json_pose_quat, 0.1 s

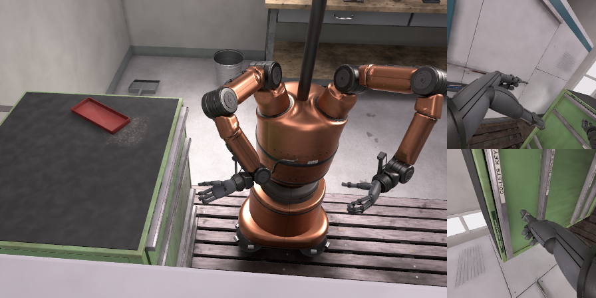R 497 -368 478, 63 -65 43, -6 -59 -80, 0, tips 54 80 67, 20 68 88, 4 71 93, -11 66 89. L 528 103 544, 3 -98 -19, -99 -1 -10, 81, tips 13 10 103, 18 -89 104, 3 -89 105, -11 -90 102. Camera 1302 -229 1488, -71 -6 -70, -8 100 0
{"right": {"position": [0.497, -0.368, 0.478], "rotation": [0.124, -0.309, 0.433, -0.838], "gripper": 0.000, "thumb": [0.054, 0.080, 0.067], "index": [0.020, 0.068, 0.088], "middle": [0.004, 0.071, 0.093], "ring": [-0.011, 0.066, 0.089]}, "left": {"position": [0.528, 0.103, 0.544], "rotation": [0.419, 0.525, -0.563, 0.482], "gripper": 0.081, "thumb": [0.013, 0.010, 0.103], "index": [0.018, -0.089, 0.104], "middle": [0.003, -0.089, 0.105], "ring": [-0.011, -0.090, 0.102]}}

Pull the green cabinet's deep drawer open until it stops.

{"right": {"position": [0.487, -0.379, 0.441], "rotation": [0.115, -0.242, 0.477, -0.837], "thumb": [0.054, 0.081, 0.067], "index": [0.020, 0.067, 0.088], "middle": [0.004, 0.071, 0.094], "ring": [-0.011, 0.065, 0.089]}, "left": {"rotation": [0.418, 0.524, -0.564, 0.482]}}
